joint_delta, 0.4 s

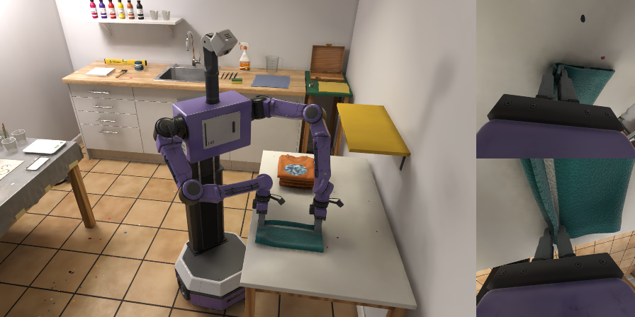R joints 52 6 90 89 8 112 -2, 388 55 19, 14 -12 -98, 74 -64 18, 14. L joints 102 29 28 81 -49 -34 -92, 557 250 19, 13 -12 -98, 74 -65 18, 14. Torso joints 809. Base. Camera 1299 -655 1094, -72 45 -53, 53 85 0

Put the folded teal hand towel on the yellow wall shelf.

R499504502495502493496493 L492495505488504496498492 B500500500
